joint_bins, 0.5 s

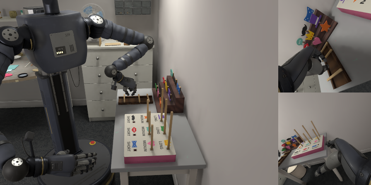R joints 42 45 -55 59 141 -65 -33, 545 -211 125, -39 80 -46, 88 47 8, 96, tips 15 -12 123, 21 106 124, 4 106 125, -13 107 122, -28 104 102. L joints 52 59 -113 138 24 -115 131, 234 329 66, -30 28 -91, -68 -73 0, 3, tips 15 -34 124, 16 -59 125, 7 -44 74, -10 -40 66, -21 -39 60. Torso joints 676. Base. Camera 1164 -497 719, -64 62 -46, 70 71 -1

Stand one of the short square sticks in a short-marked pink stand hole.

128 128 128 128 128 128 128 255 128 128 128 128 128 128 128 128 128 128 128 128 128 128 128 168 70 63 118 194 129 187 7 128 128 128 128 128 128 128 128 128 128 128 128 128 128 128 128 128 128 128
